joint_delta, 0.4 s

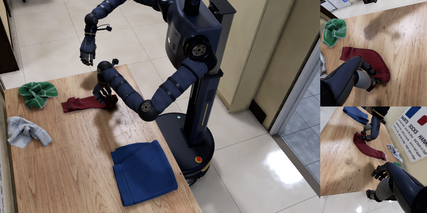R joints 66 64 -79 103 97 -50 -34, 501 -236 893, 0 0 -100, 43 90 0, 44, tips 15 17 124, 21 76 126, 4 76 125, -12 77 122, -27 79 109. L joints 61 23 -74 97 60 -88 25, 466 44 854, -34 32 -89, -65 61 46, 2, tips 14 -33 125, 21 -50 125, 5 -50 125, -12 -47 122, -28 -49 109. Torso joints 696. Base. Camera 628 1166 2046, -25 -62 -74, -95 31 6

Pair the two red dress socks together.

R500500500500500500500499t500500500i500500500m500500500r500499500l500500500 L536402483333552420467498t505463483i498519491m500508496r500500500l500499500
